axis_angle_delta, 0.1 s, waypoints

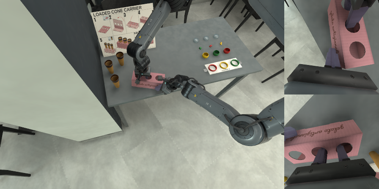R 476 -146 53, -7 -17 -98, 95 -32 -1, 33. L 398 -51 35, 48 -32 -82, -55 -83 0, 0. Base. Camera 560 344 833, -6 -42 -91, -99 17 -1

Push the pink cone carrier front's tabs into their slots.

right position: 0.1 0.2 0.0; rotation: 0.43 -0.65 -0.62 0.9; gripper: 0.0
left position: -0.1 -0.6 0.1; rotation: -0.69 -0.29 -0.66 0.3
base: 0.0 0.0 0.0
